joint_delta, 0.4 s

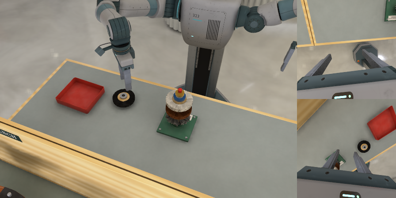R joints 114 27 -94 65 -73 105 -91, 704 -226 297, 0 0 -100, -76 -64 0, 60. L joints 6 119 11 117 126 -86 28, 407 458 280, 4 -7 -100, 0 -100 7, 128. Torso joints 605. Base. Camera 1433 152 1082, -63 -24 -74, -33 94 -3

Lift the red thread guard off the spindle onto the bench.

L579450434511507529474500 B500500500
